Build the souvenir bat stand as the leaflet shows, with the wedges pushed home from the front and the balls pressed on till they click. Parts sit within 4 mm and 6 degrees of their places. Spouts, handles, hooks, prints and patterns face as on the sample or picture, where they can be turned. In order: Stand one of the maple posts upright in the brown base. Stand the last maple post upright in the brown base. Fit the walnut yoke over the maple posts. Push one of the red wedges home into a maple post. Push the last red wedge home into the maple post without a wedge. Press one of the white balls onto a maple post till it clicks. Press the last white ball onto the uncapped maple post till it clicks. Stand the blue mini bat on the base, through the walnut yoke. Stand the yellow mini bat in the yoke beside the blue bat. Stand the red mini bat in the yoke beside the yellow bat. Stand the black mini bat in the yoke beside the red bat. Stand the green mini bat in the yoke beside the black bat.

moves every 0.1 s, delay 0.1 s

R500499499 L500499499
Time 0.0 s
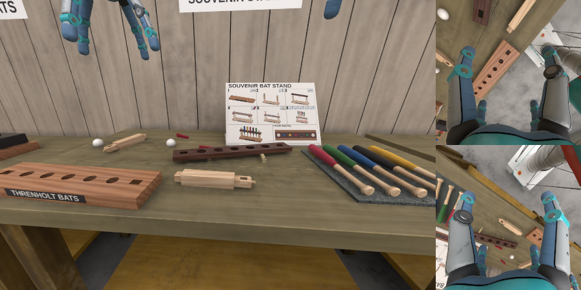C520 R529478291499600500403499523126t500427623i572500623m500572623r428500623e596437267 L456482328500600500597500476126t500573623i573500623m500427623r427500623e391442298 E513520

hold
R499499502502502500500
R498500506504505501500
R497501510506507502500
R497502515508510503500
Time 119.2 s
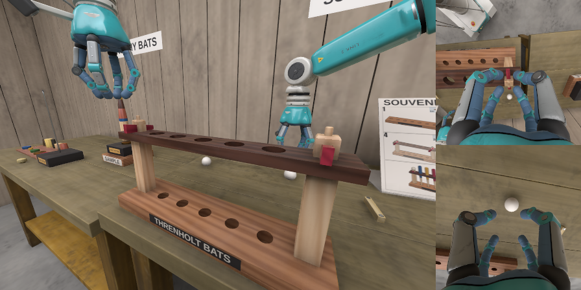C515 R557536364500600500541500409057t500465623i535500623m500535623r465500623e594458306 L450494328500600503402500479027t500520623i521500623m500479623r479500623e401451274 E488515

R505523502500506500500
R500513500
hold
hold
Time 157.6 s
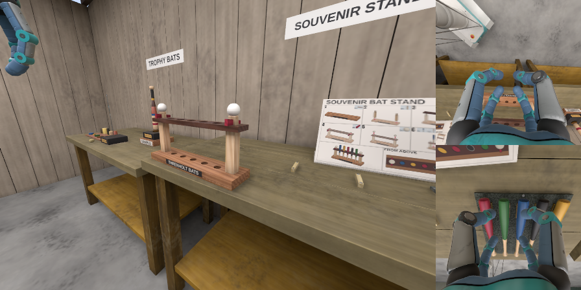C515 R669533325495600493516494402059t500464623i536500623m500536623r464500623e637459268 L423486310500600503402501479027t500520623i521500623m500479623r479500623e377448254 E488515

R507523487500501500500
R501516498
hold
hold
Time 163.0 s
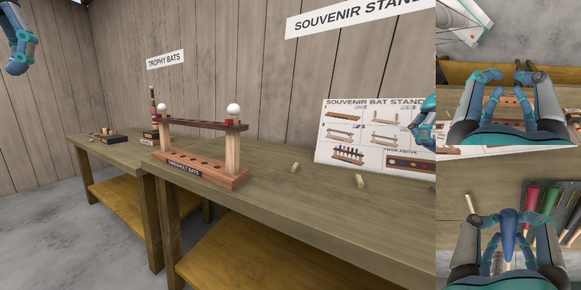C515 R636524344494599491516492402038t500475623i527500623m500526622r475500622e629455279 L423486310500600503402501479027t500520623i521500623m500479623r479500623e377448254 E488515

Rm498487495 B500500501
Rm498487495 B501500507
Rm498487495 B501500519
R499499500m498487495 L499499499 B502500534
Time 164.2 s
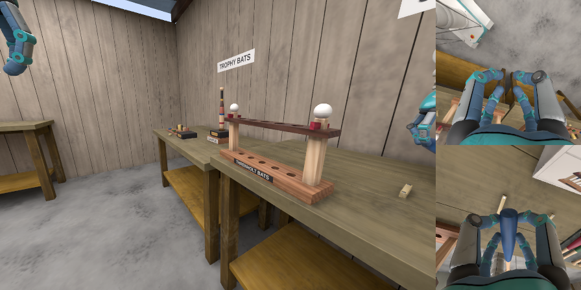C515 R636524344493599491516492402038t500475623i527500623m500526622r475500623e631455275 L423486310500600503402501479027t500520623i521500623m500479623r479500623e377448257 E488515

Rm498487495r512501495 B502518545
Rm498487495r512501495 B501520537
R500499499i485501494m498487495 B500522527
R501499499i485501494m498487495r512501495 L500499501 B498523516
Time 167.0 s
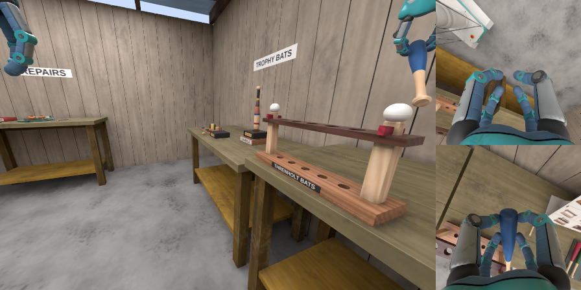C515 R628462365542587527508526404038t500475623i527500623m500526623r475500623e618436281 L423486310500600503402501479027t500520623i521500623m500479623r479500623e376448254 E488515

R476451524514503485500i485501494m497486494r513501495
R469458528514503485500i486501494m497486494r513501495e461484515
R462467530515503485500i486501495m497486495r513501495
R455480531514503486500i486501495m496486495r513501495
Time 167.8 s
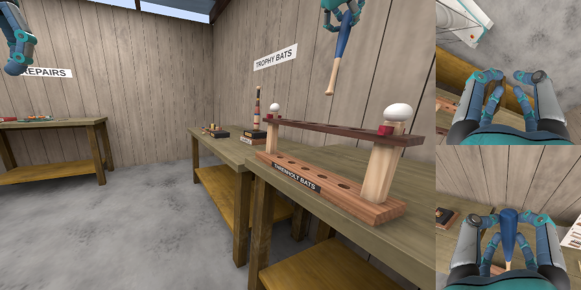C515 R594439391574545550519557420038t500475623i527500623m500526622r475500623e583429297 L423486310500600503402501479027t500520623i521500623m500479623r479500623e376448254 E488515

R444515510513501488500i486501495m496486494r513501495
R445519502513501488500i486501495m496486494r513501495 L501498499
R448520497512501489500i486501495m496486494r513501495
R461516496509500492500i486501495m496486494r514501495
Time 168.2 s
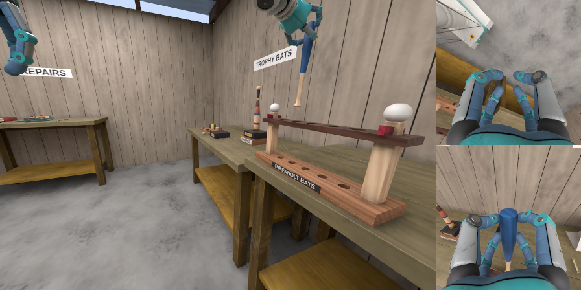C515 R567448395581517556531568434038t500475623i527500623m500526622r475500623e562437303 L423486310500600503402501479027t500520623i521500623m500479623r479500623e377448254 E488515

R475510497506500495500i486501495m496486494r514501495
R489504498i486501495m496486494r514501495
Ri486501495m496486495r514501495
Ri486501495m496486495r514501495
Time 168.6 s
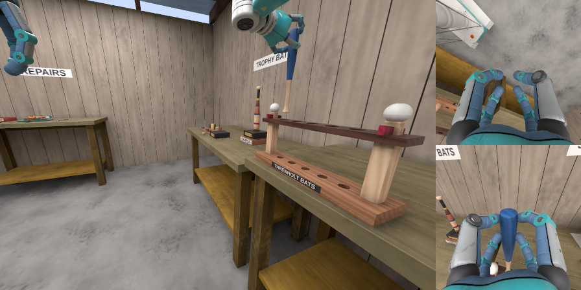C515 R560451394582511556534570438038t500475623i527500623m500526622r475500623e557440304 L423486310500600503402501479027t500520623i521500623m500479623r479500623e377448254 E488515

Ri486501495m496486495r514501495
Ri486501495m496486494r514501495
Ri486501495m496486494r514501495
Ri486501495m496486494r514501494
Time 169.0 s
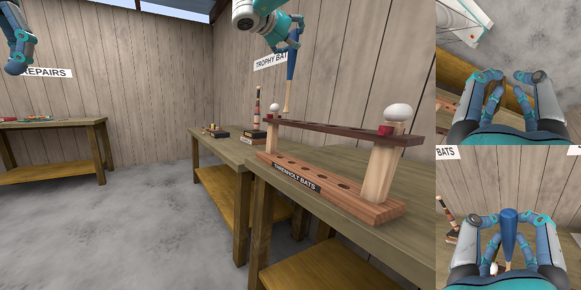C515 R560451394582511556534570437038t500475623i527500623m500526622r475500623e557440304 L423486310500600503402501479027t500520623i521500623m500479623r479500623e377448254 E488515

R501497498i486501495m496486494r514501494
Ri486501495m496486494r514501494
R500498499i486501495m496486494r513501495
Ri486501495m496486494r513501495
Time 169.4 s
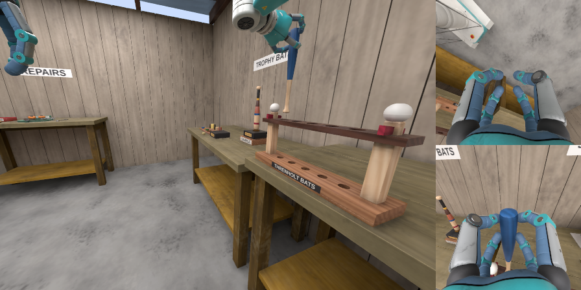C515 R560451394582511556534570437038t500475623i527500623m500526622r475500623e557439304 L423486310500600503402501479027t500520623i521500623m500479623r479500623e377448254 E488515

Ri486501495m496486494r514501495
R500500499i487501495m496486494r514501494
R500503499499500500500i487501495m496486494r514501494
R499510500i487501495m496486494r514501494
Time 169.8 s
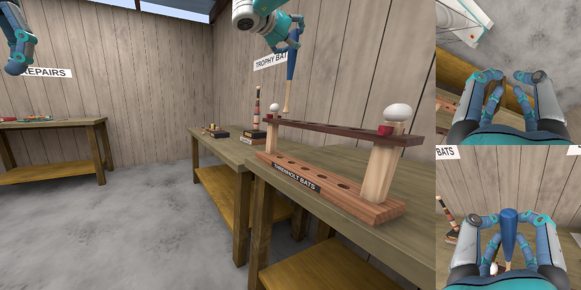C515 R560451394582511556534570437038t500475623i527500623m500526622r475500623e557440304 L423486310500600503402501479027t500520623i521500623m500479623r479500623e377448254 E488515

R499518501498500501500i486501495m496486494r513501495
R499526500i486501495m496486494r513501495
R500531499i487501495m496486494r513501495
R500532499i487501495m496486494r514501495
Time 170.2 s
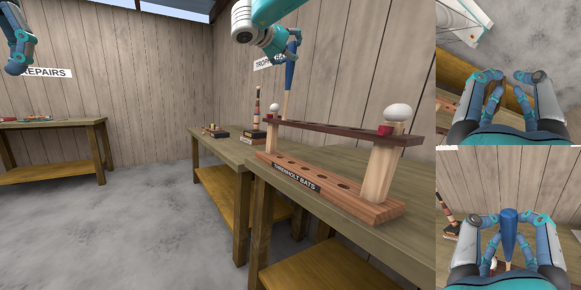C515 R559463395582513556533569436038t500475623i527500623m500526622r475500623e558444306 L423486310500600503402501479027t500520623i521500623m500479623r479500623e377448254 E488515

R501533499i487501495m496486494r514501495
R500533498i487501495m496486494r514501495
R501533498i487501495m496486494r514501494
R500532498i487501495m496486494r514501494
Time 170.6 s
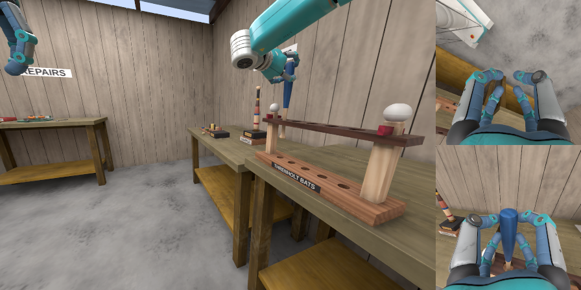C515 R560476395582513556533569436038t500475623i527500623m500526622r475500623e558449308 L423486310500600503402501479027t500520623i521500623m500479623r479500623e377448254 E488515

R500531499i487501495m495486494r514501494
R501526499i487501495m495486494r513501495
R501518499i487501495m495486494r513501495
R500509499i487501495m495486494r513501495
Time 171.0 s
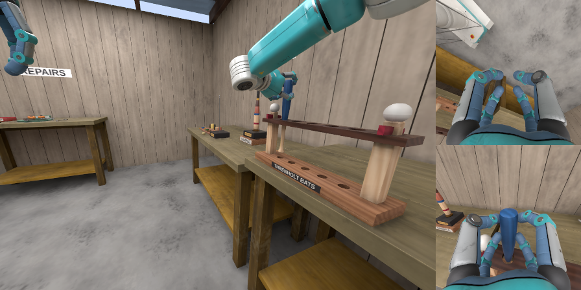C515 R560490395582513556533569436038t500475623i527500623m500526622r475500623e558457310 L423486310500600503402501479027t500520623i521500623m500479623r479500623e377448254 E488515

Ri487501495m495486494r514501495
Ri487501496m495486495r514501495
Ri487501496m495486495r514501495
Ri487501495m495486494r514501494
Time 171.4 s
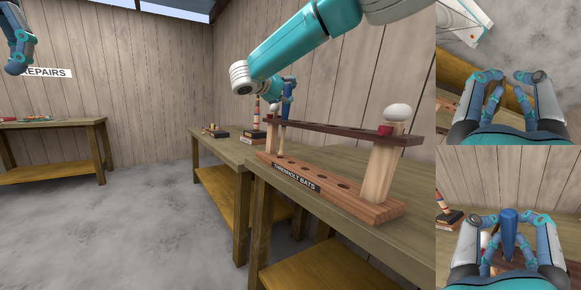C515 R560492395582513556533569436038t500475623i527500623m500526622r475500623e557458310 L423486310500600503402501479027t500520623i521500623m500479623r479500623e377448254 E488515

R500499498i487501495m495486494r514501494
R499501498i487501495m495486494r514501494
R499503498i487501495m495486494r513501495
R499504498t499510496i487501495m495486494r513501495
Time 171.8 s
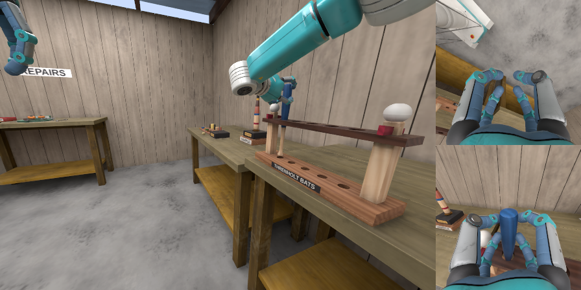C515 R559493394582513556533569436038t500475623i527500623m500526622r475500623e557458311 L423486310500600503402501479027t500520623i521500623m500479623r479500623e377448254 E488515

R500504498t499510496i487501495m495486494r513501495
R500504499t499510496i487501496m495486494r513501495
R500504499t499510496i487501496m495486494r513501495
R501504499t499510496i487501495m495486494r513501495
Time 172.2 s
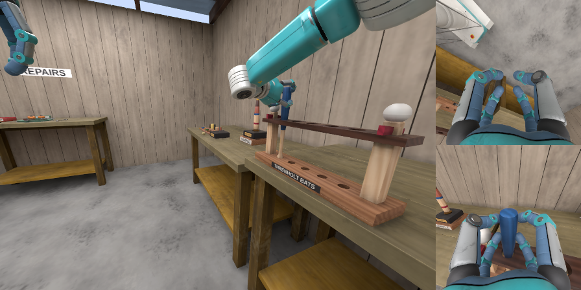C515 R559495394582513556533569436038t500475623i527500623m500526622r475500623e557459311 L423486310500600503402501479027t500520623i521500623m500479623r479500623e377448254 E488515

R501504499t499510496i487501495m495486494r513501495
R500504499t499510496i487501495m495486494r513501495
R500503499t499510496i487501495m495486494r513501495
R500503499t499510496i487501496m495486494r513501495
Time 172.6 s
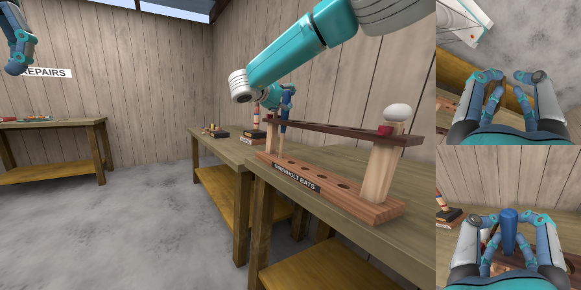C515 R559497394582513556533569436038t500475623i527500623m500526622r475500623e557461311 L423486310500600503402501479027t500520623i521500623m500479623r479500623e377448254 E488515

R500504499t499510496i487501496m495486494r513501495
R500503499t499510496i487501496m495486494r513501495
Rt499510496i487501495m495486494r513501495
Rt499510496i487501495m495486494r513501495
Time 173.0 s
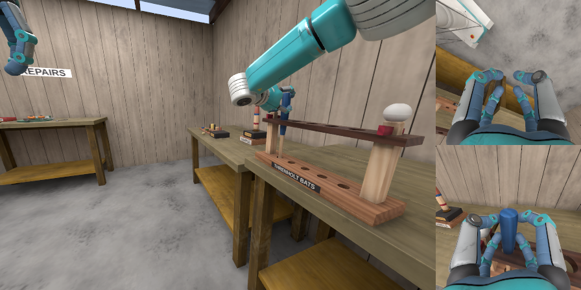C515 R559499394582513556533569436038t500475623i527500623m500526622r475500623e556463311 L423486310500600503402501479027t500520623i521500623m500479623r479500623e377448254 E488515

Rt499510496i487501495m495486494r513501495
Rt499509497i489501496m497487495r512501496
Rt500504498i495501498m498494498r505501498
Rt500499500i501500500m500501500r499500500
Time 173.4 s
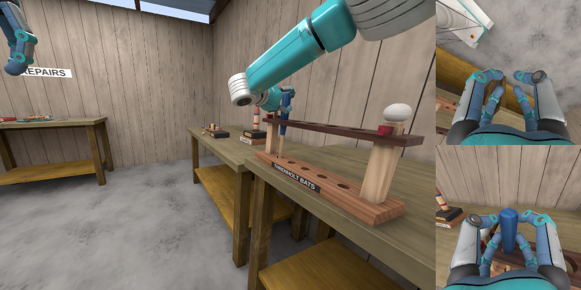C515 R559499394582513556533569436039t500474623i527500623m500526622r475500623e556463311 L423486310500600503402501479027t500520623i521500623m500479623r479500623e377448254 E488515

Rt500498500i502500500m500502500r498500500
Rt500497500i503500500m500503500r497500500
Rt500497500i503500500m500504500r496500500
Rt500494500i506500500m500506500r493500500
